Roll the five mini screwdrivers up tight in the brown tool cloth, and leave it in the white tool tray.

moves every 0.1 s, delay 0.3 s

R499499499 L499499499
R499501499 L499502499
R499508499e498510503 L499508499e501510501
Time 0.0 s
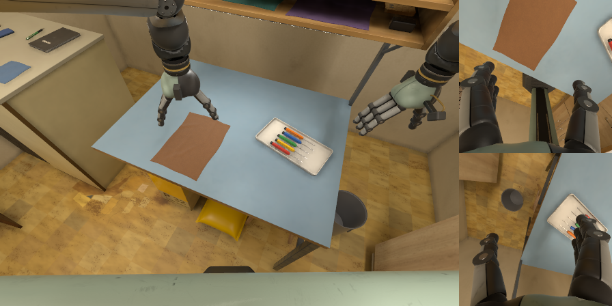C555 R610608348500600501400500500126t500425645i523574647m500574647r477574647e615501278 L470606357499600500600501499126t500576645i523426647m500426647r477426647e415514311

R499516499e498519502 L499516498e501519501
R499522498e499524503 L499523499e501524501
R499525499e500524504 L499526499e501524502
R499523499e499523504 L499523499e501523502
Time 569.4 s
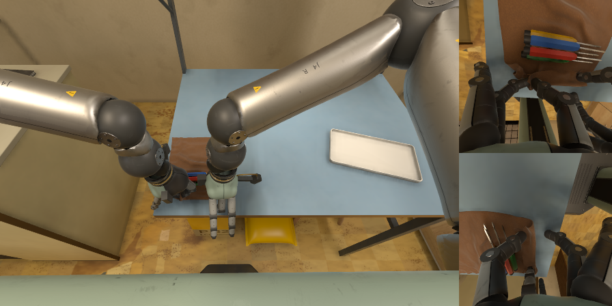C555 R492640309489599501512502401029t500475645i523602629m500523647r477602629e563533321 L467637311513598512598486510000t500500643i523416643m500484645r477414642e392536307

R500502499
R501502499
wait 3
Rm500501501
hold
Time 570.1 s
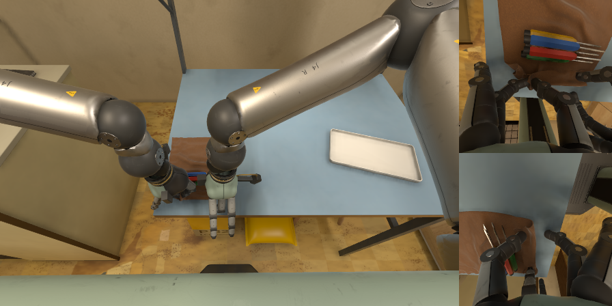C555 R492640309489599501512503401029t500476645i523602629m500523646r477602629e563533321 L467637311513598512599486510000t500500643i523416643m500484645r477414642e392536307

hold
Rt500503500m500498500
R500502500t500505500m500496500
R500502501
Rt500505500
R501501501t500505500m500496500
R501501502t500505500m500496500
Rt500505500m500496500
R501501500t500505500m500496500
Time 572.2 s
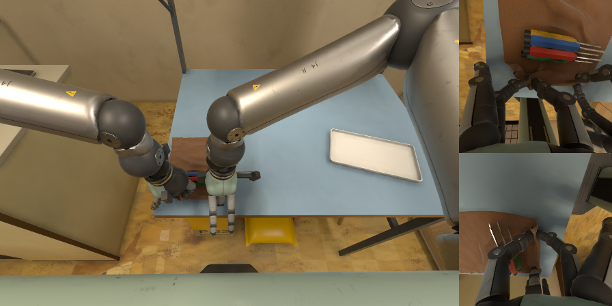C555 R491640311489599502512503401003t500487645i523602629m500508646r477602629e563533321 L467637311513598512598486510000t500500643i523416643m500484645r477414642e392536307

Rm500495500
Rt500503499m500495498
Rt500514494i500496503m500481489r500497503
Rt500524488i500494505m500468477r500495504
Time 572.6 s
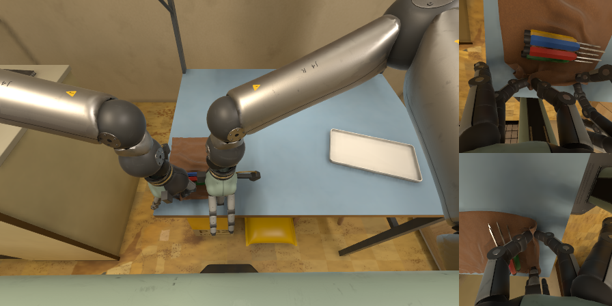C555 R491640311489599501512503401000t500486645i523602629m500504647r477602629e563533322 L467637311513598512599486510000t500500643i523416643m500484645r477414642e392536307

Rt500527485i500494505m500464472r500494505
Ri500494505r500494505
Rt500526486i500494505m500464473r500494505
Ri500493505r500493505
Ri500493504r500493504
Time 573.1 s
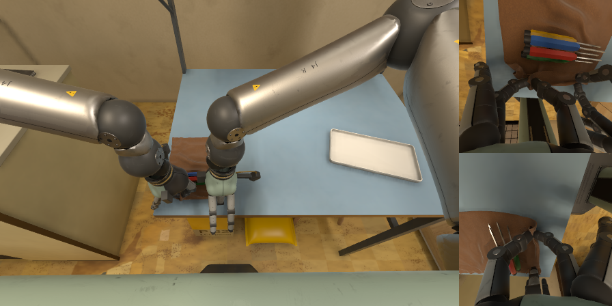C555 R491640311489599501512503401000t500487644i523598633m500503646r477598632e563533321 L467637311513598512598486510000t500500643i523416643m500484645r477414642e392536307

Ri500493504r500493504
Ri500493504r500493504
Ri500493504r500493504
R501501499i500493504r500493504
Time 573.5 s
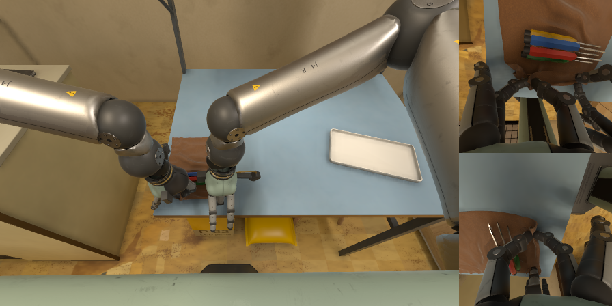C555 R491640311489599502512503401000t500487644i523590639m500503646r477591638e563534321 L467637311513598512598486510000t500500643i523416643m500484645r477414642e392536307

R501499499i500494503r500493503 L501498500
R501496500r500495503 L501496501
R501495501t500524488i500497501m500468477r500496502 L501494502
R501494501t500518492i500496501m500475485r500496502 L500494502499500501500
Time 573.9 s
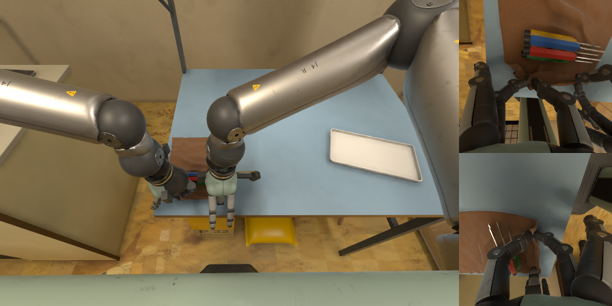C555 R491640311489599502512503401000t500487644i523583643m500503646r477584642e563534321 L467637311513598512598486510000t500500643i523416643m500484645r477414642e392536307

R501492502t500513495i500496501m500482490 L500495501
R501492503i500499501 L501496501
R500492503i500501500r500501500
R500493503 L501498500
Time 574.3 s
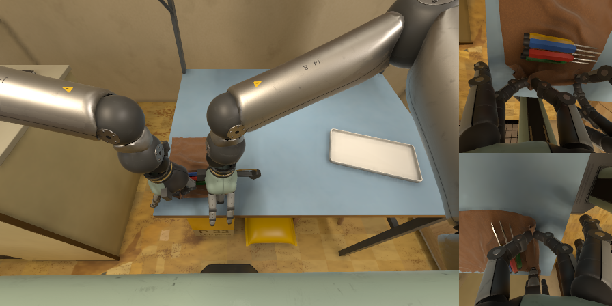C555 R491638312489599501512502401000t500487644i523577645m500503646r477578645e564532321 L467635312512599512599486510000t500500643i523416643m500484645r477414642e392534307

hold
R500498500
Ri500501500
hold
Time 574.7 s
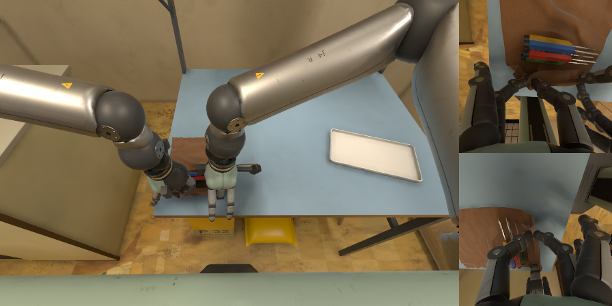C555 R491635313489599501512502401000t500487645i523577646m500504646r477577646e565530320 L467634312512599511599487510000t500500643i523416643m500484645r477414642e392534306

hold
R500497501 L500496502
R500495504 L500493504
R500494505500500501500 L500492505501499500500
R500494504 L500493505501499501500
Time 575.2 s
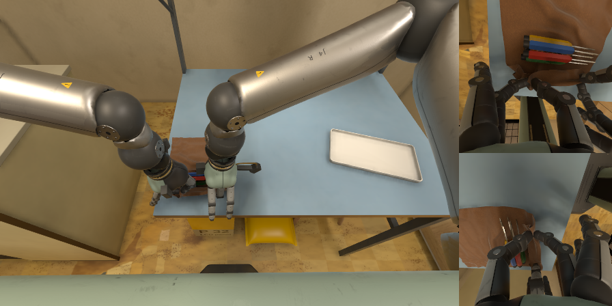C555 R491635314489599501512502401000t500487645i523578646m500504646r477578646e565530320 L467634312512599511599487510000t500500643i523416643m500484645r477414642e392534306

R500495504i500500499 L500493506
R500495505 L500493506
R500496505 L500495506
R500496505 L499496507
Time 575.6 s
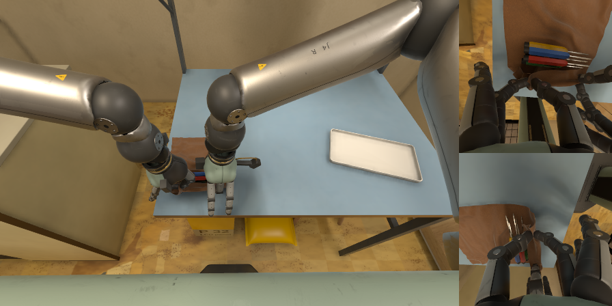C555 R491632316489599501512502401000t500487645i523578646m500504646r477578646e566529320 L467631315511599512599487511000t500500643i523416643m500484645r477414642e391532306

R500497506 L499496508
R500498506 L500497508
R500499506 L500498508
R500499506 L500499508
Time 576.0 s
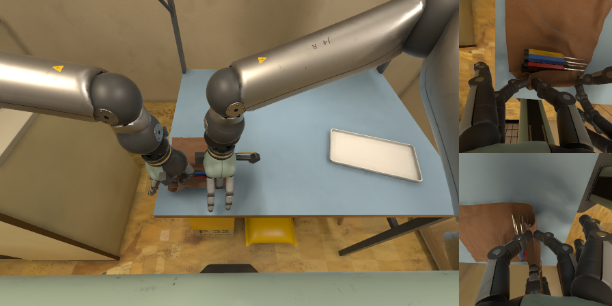C555 R490631319489599501512502401000t500487645i523577645m500504646r477578646e566528320 L466629319511599512599487511000t500500643i523416643m500484645r477414642e391531305

R500499506 L499500508
R500500506 L499500508
R499500506 L500501508
R499501506 L500502508
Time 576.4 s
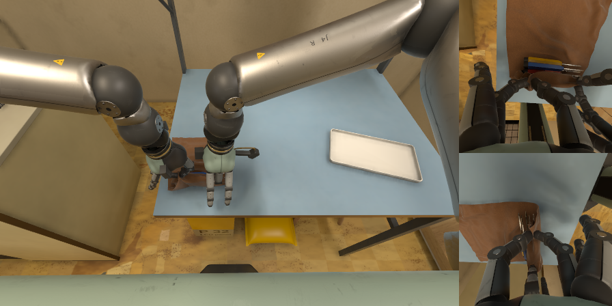C555 R490630322489599501512502401000t500487645i523578645m500504646r477578646e566528320 L466629322511599512599487511000t500500643i523416643m500484645r477414642e391531305

R500502506 L500502508
R500502506 L499503507
R500502505 L499504507
R500502504 L500503506
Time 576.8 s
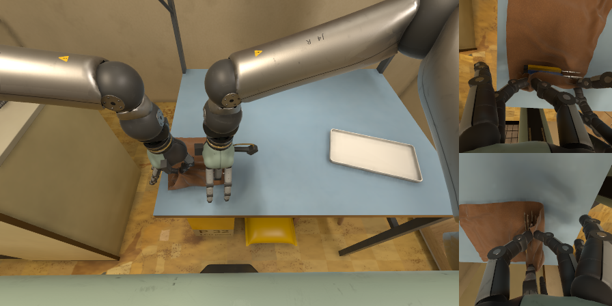C555 R490631325489599501512502401000t500487645i523578645m500504646r477578646e565528320 L465630326511599512599488511000t500500643i523416643m500484645r477414642e391531305

R500501502 L500501503
L501500500
hold
hold
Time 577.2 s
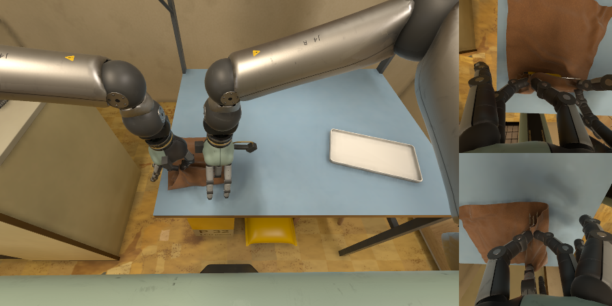C555 R489632327489599501512502401000t500487645i523578645m500504646r477578646e565529320 L465631330511599512599488511000t500500643i523416643m500484645r477414642e391533305

R501500501 L500500501e501497500
R501500502 L499501504499500500500
R501500502501500499500 L499501506498501500500
R501501503 L498502505
R501501503 L498503504
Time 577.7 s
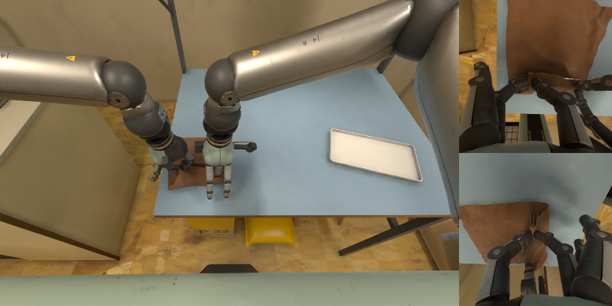C555 R489632328489599501512502401000t500487645i523578645m500504646r477578646e565530320 L465631330511599512599488511000t500500643i523416643m500484645r477414642e391532306

R501501502 L498503504
L499502502
hold
hold
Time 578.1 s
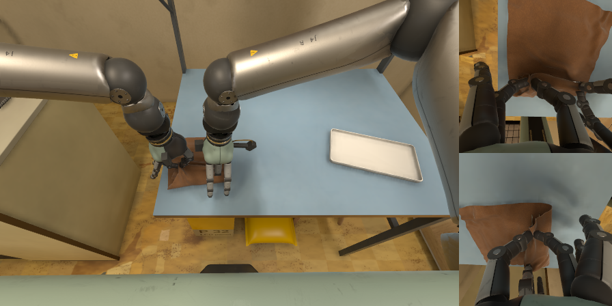C555 R490633329490599502512503401000t500487645i523578645m500504646r477578646e564530320 L464633332511599510599488510000t500500643i523416643m500484645r477414642e391533306

hold
L501499499i500497498r500497498
Rt500510496i500504499m500486492r500504498 Lt500484490i500493496m500530485r500496497
Rt500502498i500511494m500499497r500513493 Lt500501498i500487491m500515495r500492494
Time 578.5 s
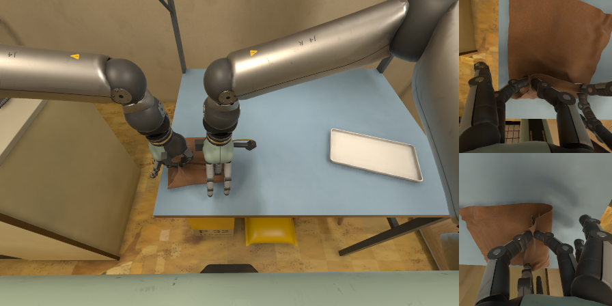C555 R490633330490599502512503401000t500487645i523578645m500504646r477578646e564530320 L464633333511599510599488510000t500500643i523416643m500484645r477414642e391533306

Rt500495500i500518490m500511500r500518489 Lt500518502m500500501r500486490
Rt500493500i500517489m500514500r500516490 Lt500522502i500484488m500495502r500487490
Rt500492501i500513491m500515501r500513491 Lt500523502m500492502
Rt500495501i500509493m500508501r500510492 Lt500513501
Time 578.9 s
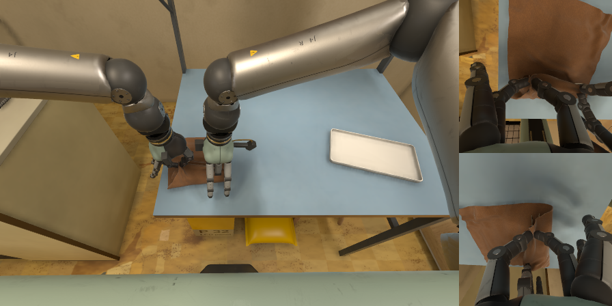C555 R490633330490599502512503401000t500487644i523584642m500505646r477584642e564530320 L464633333511599510599488510000t500503643i523411640m500485645r477412641e391533306

Rt500498500i500506495 Lt500505500i500496496m500497500
Li500497497
Lt500499500i500497497
hold
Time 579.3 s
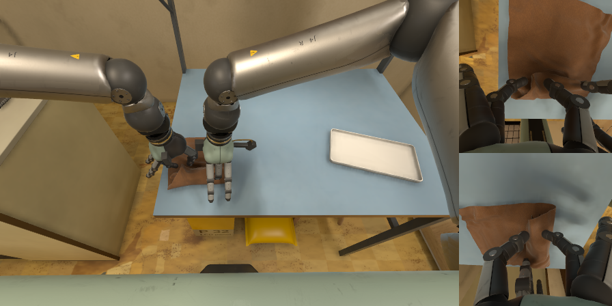C555 R490633330490599502512503401020t500480645i523600631m500518646r477600631e564530320 L464633333511599510599488510027t500524645i523400631m500479647r477403634e391533306

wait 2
R501499502 L500498500500499501500i500496496
R501499506 L500497501499499502500
R501499508 L500497502498500502500
R501499508499500501500 L500497503499500502500
R501499508e500499500 L499495503499500502500
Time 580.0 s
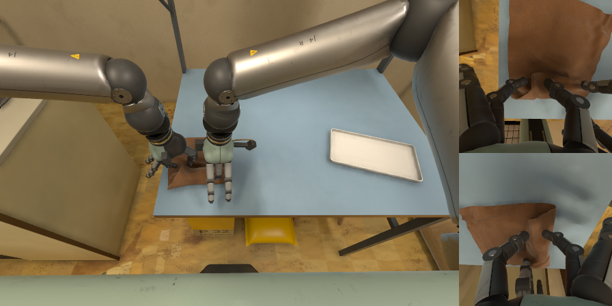C555 R490633330490599502512503401021t500480645i523602629m500519647r477603629e564530320 L463633333511599510599488511027t500523645i523400632m500479646r477403634e391533306

R501499508 L498494503
R501497508 L498493503
R501496509 L498493503
R503494510 L498492504
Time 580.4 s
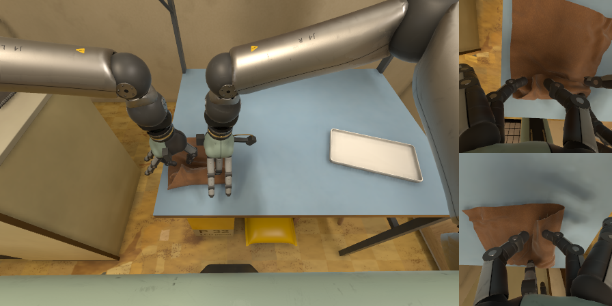C555 R490633334489599501512502401021t500480645i523602629m500519647r477603629e564530320 L463632335508599508599491511027t500523645i523400632m500479646r477403634e393532307

R504494509 L498492504
R505491508 L498492503
R507488506 L498491503
R508487506 L498490503
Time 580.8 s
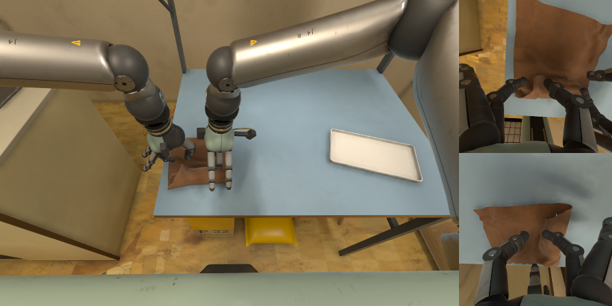C555 R490632338489599501512502401021t500480645i523602629m500519647r477603629e564529320 L462630336508599508599492511027t500523645i523400632m500479646r477403634e393530306

R507487506 L499491503
R505490504 L499494502
L500497500
hold
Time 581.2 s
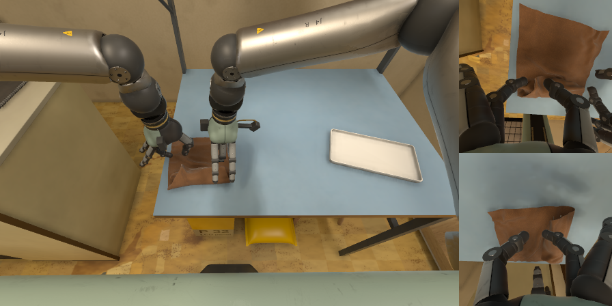C555 R493627342489599501512502401021t500480645i523602629m500519647r477603629e566527319 L460626338508599508599492511027t500523645i523400632m500479646r477403634e392528305

hold
R500499502501492499500t500497500m500502500 L499500504t500501500m500499500
R500500505502485498500t500496500m500503500 L498500509499500500500
R499500506503482498500 L498501510498500501500
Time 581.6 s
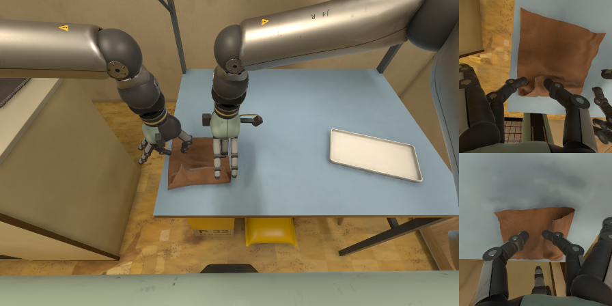C555 R494625343489599501512502401021t500480645i523602629m500519647r477603629e567525319 L460624339508599508599492511027t500523645i523400632m500479646r477403634e392528305

R500500506503482498500m500502500 L499501510498500501500
R500500506503482499500 L499500510498500500500
R500500506503482499500e490494498 L499500511
R500500505503482498500 L499501510499500501500
